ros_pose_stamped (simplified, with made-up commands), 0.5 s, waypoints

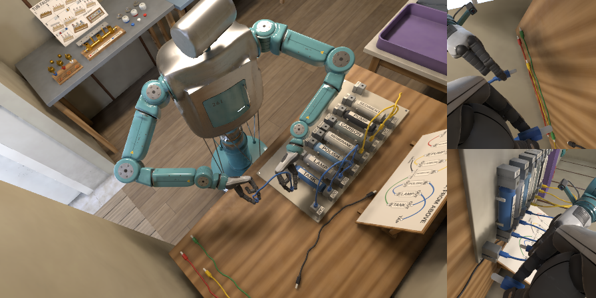R 517 -109 160, 85 15 -50, -17 99 0, 3, tips 16 35 124, 16 61 125, 7 45 62. L 551 33 160, 85 -15 -50, 17 98 0, 2, tips 15 -35 124, 16 -60 125, 7 -45 62. Base. Camera 814 -185 1147, -50 6 -87, 46 87 -20
right_pose: {position: {x: 0.5171, y: -0.1089, z: 0.1600}, orientation: {x: -0.073, y: 0.863, z: 0.044, w: 0.498}}
right_gripper: {position: 0.0025}
right_thumb: {thumb_x: 0.0161, thumb_y: 0.0354, thumb_z: 0.1244}
right_index: {index_x: 0.0155, index_y: 0.0605, index_z: 0.1251}
right_middle: {middle_x: 0.0065, middle_y: 0.0453, middle_z: 0.0621}
left_pose: {position: {x: 0.5505, y: 0.0334, z: 0.1603}, orientation: {x: 0.076, y: 0.864, z: -0.044, w: 0.496}}
left_gripper: {position: 0.0024}
left_thumb: {thumb_x: 0.0154, thumb_y: -0.0351, thumb_z: 0.1240}
left_index: {index_x: 0.0156, index_y: -0.0599, index_z: 0.1250}
left_middle: {middle_x: 0.0065, middle_y: -0.0451, middle_z: 0.0625}
base: {forward: 0.0000, left: 0.0000, turn_left: 0.000}

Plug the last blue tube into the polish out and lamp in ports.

right_pose: {position: {x: 0.5147, y: -0.1074, z: 0.1617}, orientation: {x: -0.067, y: 0.865, z: 0.040, w: 0.496}}
right_gripper: {position: 0.0000}
right_thumb: {thumb_x: 0.0168, thumb_y: 0.0517, thumb_z: 0.1190}
right_index: {index_x: 0.0184, index_y: 0.0452, index_z: 0.1194}
right_middle: {middle_x: 0.0064, middle_y: 0.0444, middle_z: 0.0630}
left_pose: {position: {x: 0.5482, y: 0.0348, z: 0.1617}, orientation: {x: 0.075, y: 0.863, z: -0.044, w: 0.497}}
left_gripper: {position: 0.0000}
left_thumb: {thumb_x: 0.0173, thumb_y: -0.0507, thumb_z: 0.1189}
left_index: {index_x: 0.0187, index_y: -0.0451, index_z: 0.1200}
left_middle: {middle_x: 0.0064, middle_y: -0.0451, middle_z: 0.0632}
base: {forward: -0.1178, left: 0.0426, turn_left: 0.199}
